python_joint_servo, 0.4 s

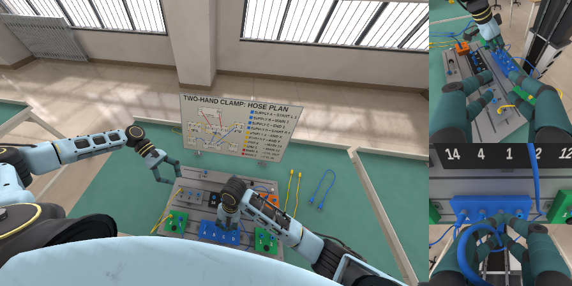R joints 13 17 -64 107 35 -104 158, 212 -17 103, -30 0 -95, 1 -100 0, 0, tips 18 -1 131, 19 9 133, -19 6 132, -19 -7 132. L joints 50 72 -82 98 134 -74 -23, 316 214 227, -40 -75 -53, -88 47 0, 22, tips 18 19 131, 19 -19 131, -19 -19 131, -19 19 131. Torso joints 887. Base. Camera 125 16 766, 58 11 -81, 18 -98 0
right.servo_j([0.222, 0.297, -1.108, 1.868, 0.617, -1.812, 2.759])
right.gripper.move(0.000)
right.move_thumb(0.018, -0.001, 0.131)
right.move_index(0.019, 0.009, 0.133)
right.move_middle(-0.019, 0.006, 0.132)
right.move_ring(-0.019, -0.007, 0.132)
left.servo_j([0.870, 1.250, -1.430, 1.714, 2.338, -1.293, -0.409])
left.gripper.move(0.022)
left.move_thumb(0.018, 0.019, 0.131)
left.move_index(0.019, -0.019, 0.131)
left.move_middle(-0.019, -0.019, 0.131)
left.move_ring(-0.019, 0.019, 0.131)
torso.move(0.887)
base.move(0.000, 0.000, 0.000)

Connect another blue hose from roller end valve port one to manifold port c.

right.servo_j([0.221, 0.294, -1.112, 1.849, 0.612, -1.796, 2.751])
right.move_thumb(0.018, 0.015, 0.122)
right.move_index(0.019, -0.018, 0.118)
right.move_middle(-0.019, -0.020, 0.117)
right.move_ring(-0.019, 0.019, 0.117)
left.move_thumb(0.018, 0.020, 0.131)
left.move_index(0.019, -0.020, 0.131)
left.move_middle(-0.019, -0.018, 0.131)
left.move_ring(-0.019, 0.018, 0.131)
